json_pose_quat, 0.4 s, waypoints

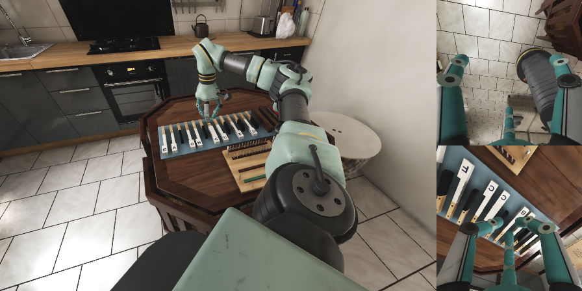R 440 -550 896, 0 1 -100, 51 86 0, 25, tips 0 -21 147, 18 10 146, -18 10 146. L 524 136 1081, 0 0 -100, 0 -100 0, 142, tips 0 82 147, 71 -41 147, -71 -41 147. Base. Head -56 43. Camera 72 -71 1296, 41 -61 -68, -83 -56 0
{"right": {"position": [0.440, -0.550, 0.896], "rotation": [0.003, -0.266, -0.964, -0.002], "gripper": 0.025, "thumb": [0.000, -0.021, 0.147], "index": [0.018, 0.010, 0.146], "middle": [-0.018, 0.010, 0.146]}, "left": {"position": [0.524, 0.136, 1.081], "rotation": [0.000, 1.000, 0.000, -0.001], "gripper": 0.142, "thumb": [0.000, 0.082, 0.147], "index": [0.071, -0.041, 0.147], "middle": [-0.071, -0.041, 0.147]}, "base": [0.000, 0.000, 0.000], "head": [-0.978, 0.749]}

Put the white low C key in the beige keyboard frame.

{"right": {"position": [0.450, -0.629, 0.839], "rotation": [0.001, -0.322, -0.947, -0.001], "gripper": 0.026, "index": [0.018, 0.010, 0.147], "middle": [-0.018, 0.010, 0.147]}}
